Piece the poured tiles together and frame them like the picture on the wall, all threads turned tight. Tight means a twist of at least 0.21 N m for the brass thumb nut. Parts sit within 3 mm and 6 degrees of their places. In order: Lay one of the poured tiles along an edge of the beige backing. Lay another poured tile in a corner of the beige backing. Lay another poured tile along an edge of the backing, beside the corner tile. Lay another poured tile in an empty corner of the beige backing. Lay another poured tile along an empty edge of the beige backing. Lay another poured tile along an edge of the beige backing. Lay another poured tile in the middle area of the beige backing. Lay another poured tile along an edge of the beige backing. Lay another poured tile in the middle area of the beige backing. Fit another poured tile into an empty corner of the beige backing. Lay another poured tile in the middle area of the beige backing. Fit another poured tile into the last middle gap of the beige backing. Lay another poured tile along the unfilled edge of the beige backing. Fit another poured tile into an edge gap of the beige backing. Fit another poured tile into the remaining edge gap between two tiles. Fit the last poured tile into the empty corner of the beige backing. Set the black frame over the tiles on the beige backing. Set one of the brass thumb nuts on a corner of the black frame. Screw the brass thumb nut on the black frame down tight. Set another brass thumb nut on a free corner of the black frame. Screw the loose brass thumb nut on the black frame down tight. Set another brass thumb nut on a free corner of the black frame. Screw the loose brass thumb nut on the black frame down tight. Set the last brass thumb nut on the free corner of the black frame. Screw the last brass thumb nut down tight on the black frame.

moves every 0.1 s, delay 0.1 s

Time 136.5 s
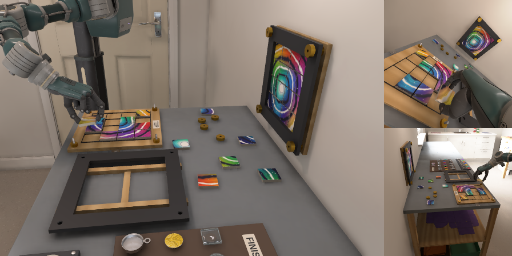C527 R426592447515599502598485514043t515519624i524577625m506577625r490543556l478542551e352533507

hold
R503505500
R504510499500501501500
R504509499
hold
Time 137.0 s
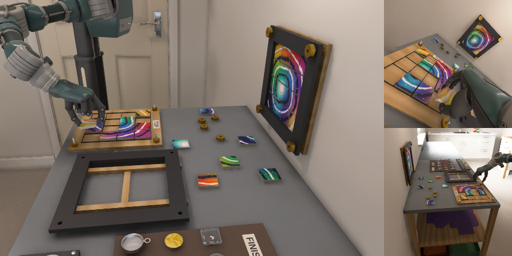C527 R426595447514599502598485513043t515519624i524577625m506577625r490543556l478542551e353533507

R501500501
hold
Rm500491497
hold
hold
R501499501
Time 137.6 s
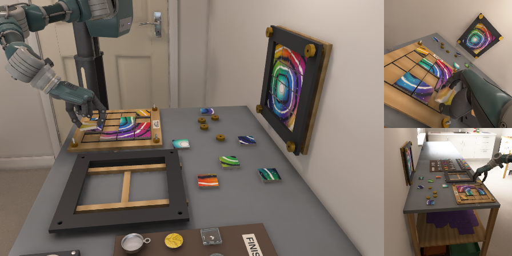C527 R426595446514599502598486513043t516519624i524577625m506576625r490543556l478542551e353533506

hold
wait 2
R500509502500499500500
R499518503500498500500
R499521503500498500500
R500516502
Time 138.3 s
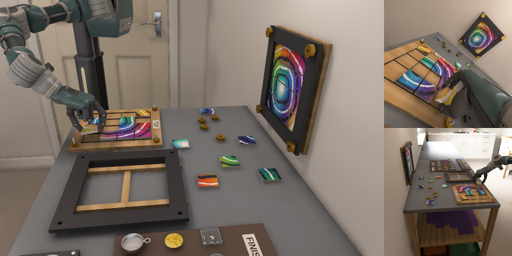C527 R426600447514599502598485515043t516518624i524577625m506576625r490543556l478542551e354535506

R501510501
R500506501t500512498i500494499m499494498
R500503501t500504500i500498500m500498500
Rt500499500i500501500m500501500
Rt500499500i500501500
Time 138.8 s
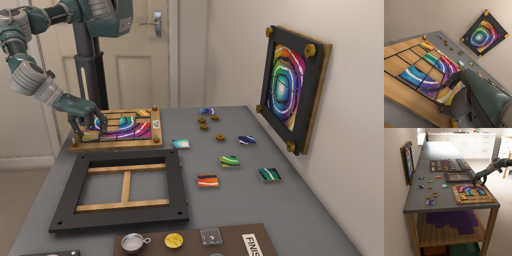C527 R426604447514599502598485515044t515518624i524577625m506577625r490543556l478542551e355536505

Rt500498500i500502500m500502500
Rt500498500i500502500m500502500
Rt500495500i500504500m500504500
hold
Rt500495500i500502500m500501500
Rt500495500
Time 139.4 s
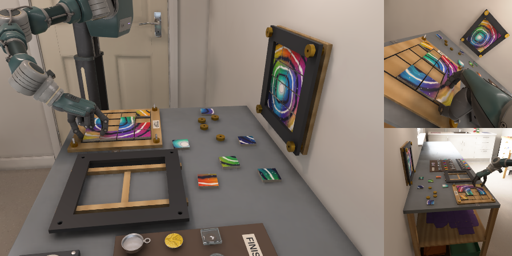C527 R426604447514599502598486515052t515515624i524582625m506582625r490543556l478542551e355536505

hold
Rt500496500
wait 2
R499489502
R503479502500500501500t500501500i500497500m500498500r500497510l501497509
R523481504499500508500t500510500i500491500m500492500
R542491506498500514500t500513500i500488500m500489500
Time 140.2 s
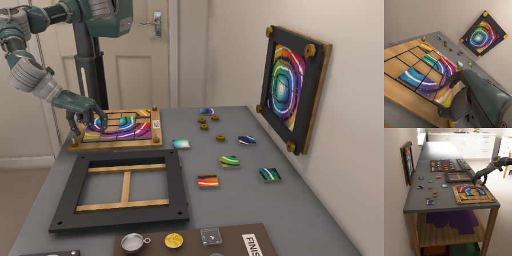C527 R426600447514599502598486515055t515511624i524582625m506581625r490542558l478541552e354535506

R538498506498500512500t500512500i500488500m500489500
Rt500510500i500488500m500489500
R501500501t500509500i500489500m500489500
Rt500502500i500495500m500496500
Rt500502500i499494500m500495500
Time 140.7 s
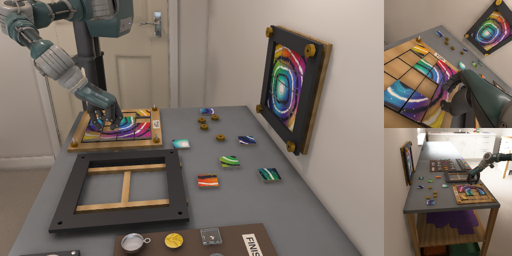C527 R438598448500600500599500515021t515528624i524563626m506564625r490540566l479539559e361529501

Rt500503500i499495500m500496500
hold
Rt500504500i500498500m500496500
Rt499504500
Rt499504500
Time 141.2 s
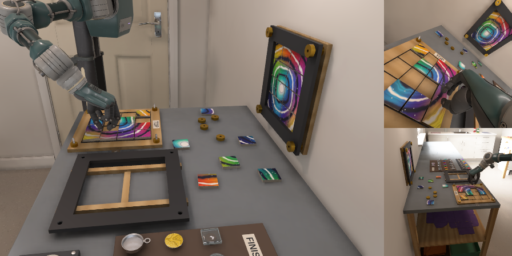C527 R438598448500600500599500515010t516532624i523557626m506558625r490540566l479539559e361529501

Rt500504500
Rt500503499i500498499m500498499
Rt500501500i500499500m500501500
R500500501t500501500m500501500
R500505501i500501500
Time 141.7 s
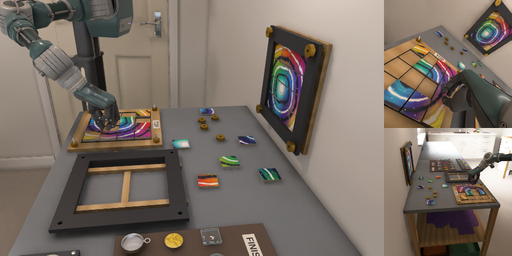C527 R438598448500600500599500515004t515537624i524556625m506556625r490540566l479539559e361529501

R500510501
R500511502
R500508502
R498504501
R495501501
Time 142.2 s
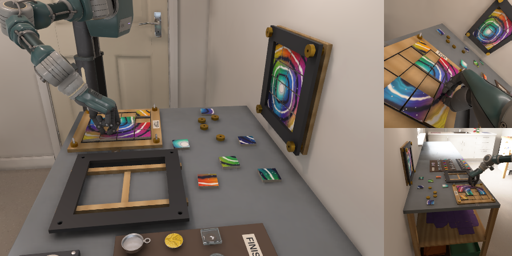C527 R438603448500600500599500515004t515537624i524556625m506557625r490540566l479539559e362530500

R494500501
R493500501
R494499501
R495499500
R497499501
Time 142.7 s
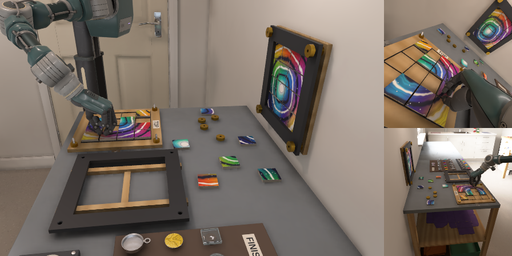C527 R435603448500600500599500515004t515538624i524557625m506557625r490540566l479539559e361530501

R499499501
R501496502
R503491502
R503484502
R499480499
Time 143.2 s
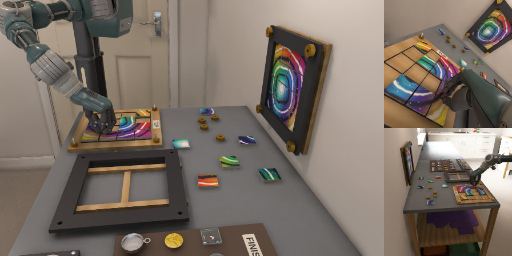C527 R435601448500600500599500515004t515538624i524557625m506557625r490540566l479539559e361530501

R485483486
R472490473
R477496478
R490498491
hold
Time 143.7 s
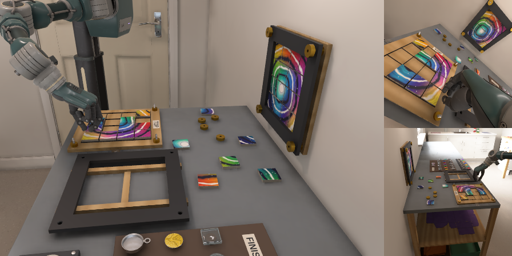C527 R427595440500600500599500515004t515538624i524557625m506557625r490540566l479539559e361530501

hold
hold
R505494505t500493500i500506500m500506500
R513489510t500487500i500512500m500512500
R527489519t500483500i500516500m500516500
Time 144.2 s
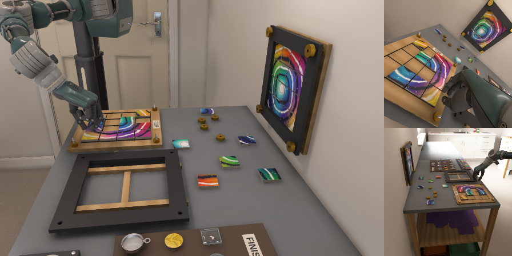C527 R428594441500600500599500515010t515534624i524559625m506560625r490540566l479539559e361529501

R538495527500501500500t500482500i500518500m500518500
R546499532t500482500i500518500m500518500
R548499533500502500500
R549499533
R548499533
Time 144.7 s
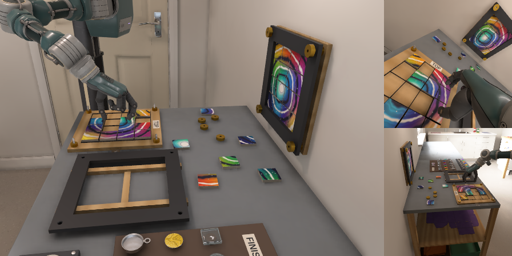C527 R448592454500600500599500513059t515510624i524584625m506585625r490540566l479539559e363527500

R547499534500501500500
R547499534
R548499534500502499500
R548499533
R547499533
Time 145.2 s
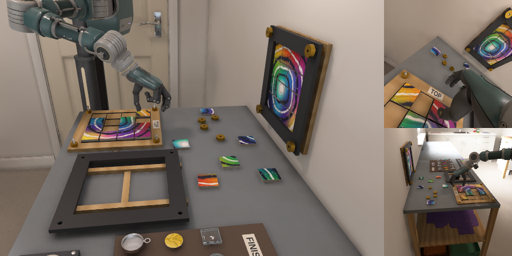C527 R472592471500600500599500511062t515508624i524585625m506585625r490540566l479539559e372525495

R547499534500501500500
R547499534
R547499534501502500500
R547499533
R546499533
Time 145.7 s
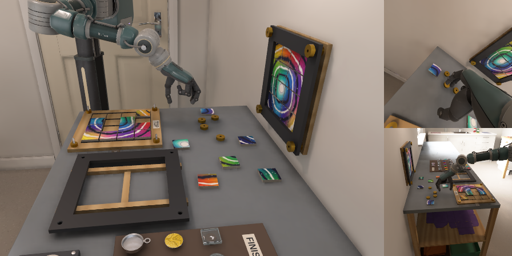C527 R495592488499600501600501509062t515508624i524585625m506585625r490540566l479539559e390526491

R545499532499501499500e543499497
R542500531499502499500e541498499
R533504525e535500501
R522510517500501500500e526501501
R510508508e515502502
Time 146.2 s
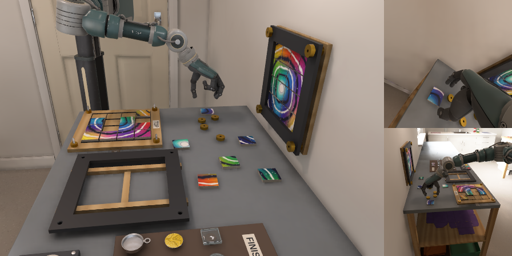C527 R516594502499600500600501507062t515508624i524585625m506585625r490540566l479539559e410526490

R503502504
hold
hold
hold
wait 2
R498499501
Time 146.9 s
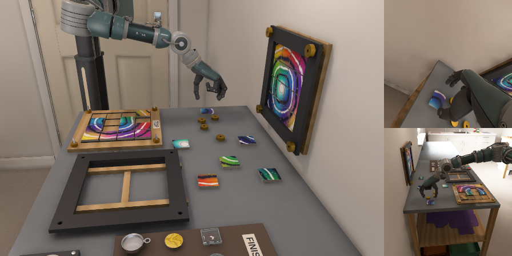C527 R517595503500600500600500507062t515508624i524585625m506585625r490540566l479539559e414526491

hold
hold
hold
R499513501500501500500
R498525500
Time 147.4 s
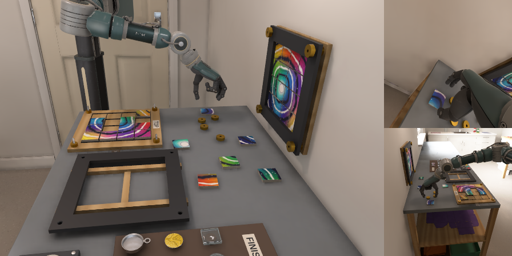C527 R517595503500600500600500507062t515508624i524585625m506585625r490540566l479539559e413526491

R498531500500501500500
R499525500
R499518501
R499511501
R499505502
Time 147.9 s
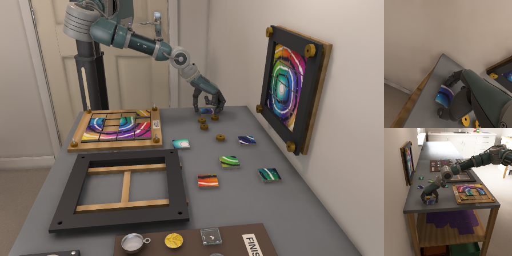C527 R517608502500600500600500505062t515508624i524585625m506585625r490540566l479539559e416530491

hold
hold
Rt500504500i500497500m500497500
Rt500506500i500491500m500492500
Ri500489500m500489500
Rt501506500i500495500m500495500
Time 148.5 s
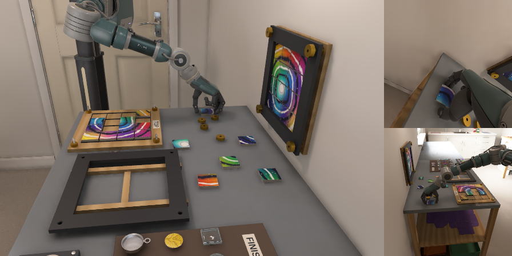C527 R516609503500600500600500505055t514510624i524580625m506581625r490540566l479539559e416530491

Rt501506500i500496500m500495500
hold
Rt500505500
Rt500505500
Rt500504500
Rt501511499i500495499m500496499r500501498l500501498
Rt501517498i499492499m500493498r500500497l501500497
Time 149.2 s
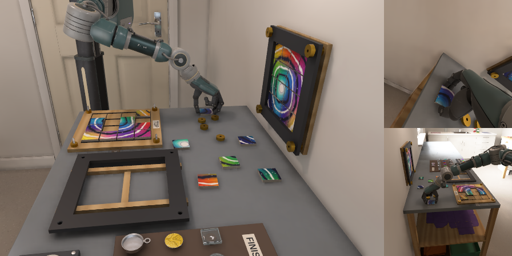C527 R516609503500600500600500505046t515513624i524574625m506574625r490540566l479539559e416530491

Rt501519498m500492498l501500497
Rt501519497i499492498m499492498r500500497l501501497
Rr500500497l501500498
Rt501517498i500493499l500500498
Rt501516498m500493499r500501497l500500498
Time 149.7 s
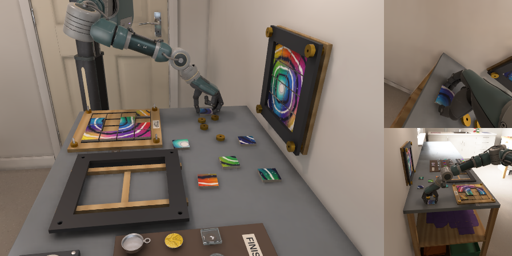C527 R516609503499600500600501505043t515515624i523573625m506573625r490540561l479540555e416530491

Rt501515498r500501497l500500498
Ri499494499m500494499l500501498
R499495501500502499500t501513499i499495499m500495499r500501498l500501498
R498483501500505499500t501511499i499496499m500496499r500501498
R494470499500510498500t501510499l500501499
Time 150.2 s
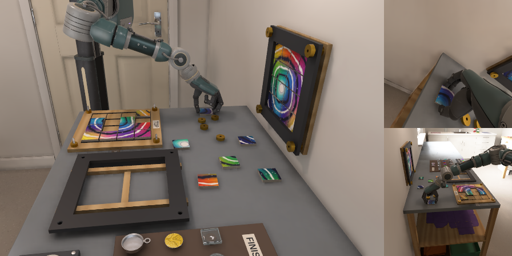C527 R516608503500600500600500504043t515514624i524573625m506573625r490541557l478541552e416530491

R485462495500516498500r500501499l500501499
R474465489500519498500
R464475484500520498500t500510499r500501499
R457487480499520498500
R454495478499521499500
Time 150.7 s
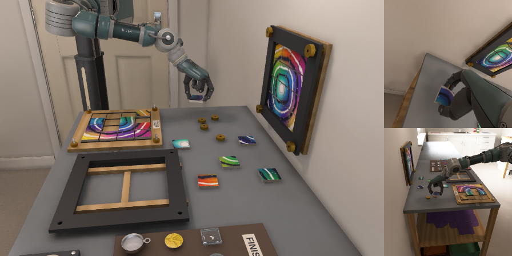C527 R506593497504600500597497475044t515514624i523573625m506573625r490542556l478542551e402527490

R453499478500521499500
R454500479500520498500
R453500479499520498500
R453500479499520499500
R454500478499521499500
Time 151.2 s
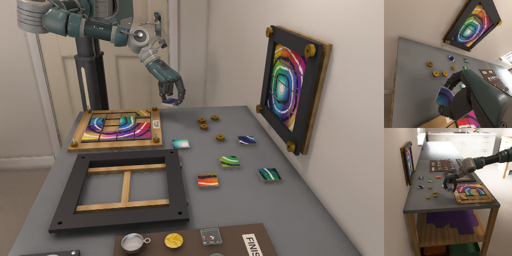C527 R483592485506600497582493443044t515514624i523573625m506573625r490543556l478542551e381525493

R454501478499521499500
R454501479498520499500
R454500479498520499500
R454499479498520499500
R454500478498521500500
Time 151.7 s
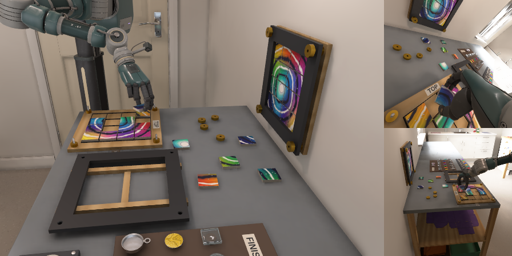C527 R460593473507599492556490418044t515514624i523573625m506573625r490543556l478542551e364522499

R455500479499521500500
R458500480499520500500
R465503484498520500500
R475509489498520500500
R486510494498516500500
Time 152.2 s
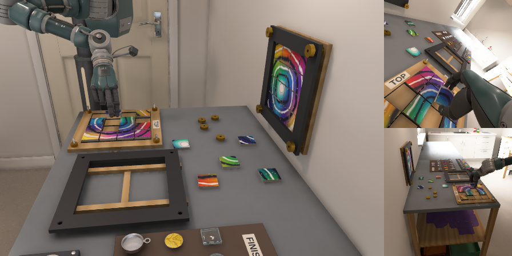C527 R440593462504599487524487404044t515514624i523573625m506573625r490543556l478542551e354520505

R495506497499509500500
hold
hold
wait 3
R501500501
hold
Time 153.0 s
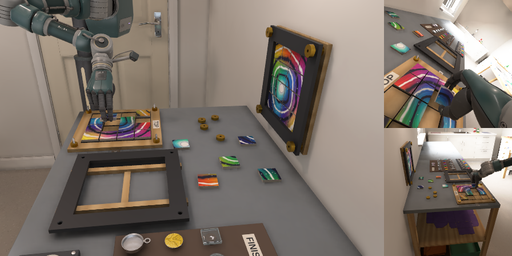C527 R437596461502599486513486402044t515514624i523573625m506573625r490543556l478542551e355521504

R501500501
hold
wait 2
R501508500
R501516499
R501518500
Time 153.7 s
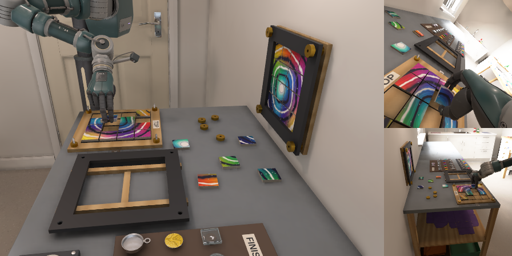C527 R438598460503599486513486402044t515514624i523573625m506573625r490543556l478542551e356521504

R501514501
R500509501
R500506501t499508499i500497500m500496499
Rt500503500i500499500m500499500
Rt500499500i500501500m500501500
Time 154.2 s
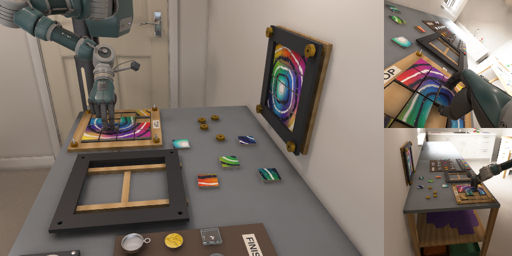C527 R438604460502599486513486402044t514514624i524573625m506574625r490543556l478542551e359522502

Rt500499500i500501500m500501500
Rt500498500i500502500m500502500
Rt500498500i500503500m500502500
Rt500495500i500507500m500507500r500499502l500499501
Rt501498500r500497503
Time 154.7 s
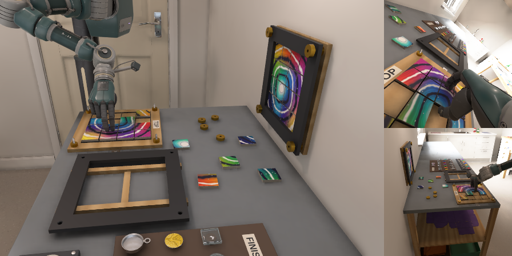C527 R438604460502599486513486402050t514512624i524577625m506576626r490543556l478542551e359522502

Rt501500500r500498506l501498505
Rr500499504l501499504
Ri500501500r500500503
Rt500501500r500501504l501499503
Rr500500504
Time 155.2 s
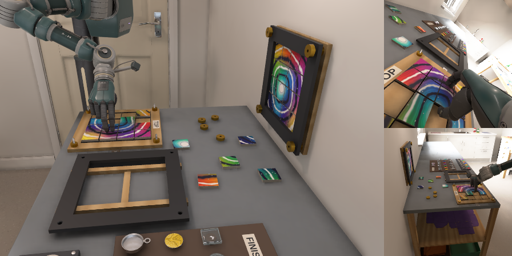C527 R438604460502599486513486402056t515511624i524582625m506582626r490540562l479540555e359522502

Rl500499503
Rr500500502
hold
R500493501t500498500i500502500m500502500l500501501
R501481500501500500500
R511473497
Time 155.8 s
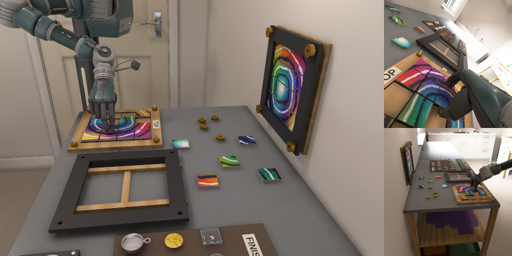C527 R438602460502599486513486402058t515510624i524583625m506583626r490540566l479539559e359522502

R527472492502500500500
R543480487503499501500
R552490483504499501500
R556497482503499501500
R556499483503500500500
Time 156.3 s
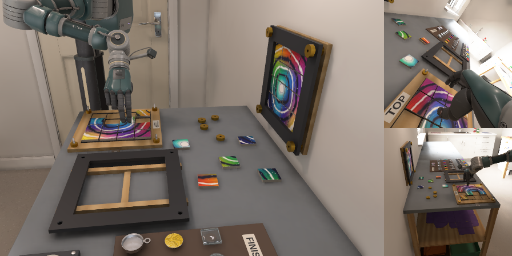C527 R456593455501600491514491401060t515509624i524584625m506584626r490540566l479539560e369523497

R556499484503500500500
R555499483503500500500
R554499483502499500500
R552499484502499500500e555504495
R545501486502500500500e550503499
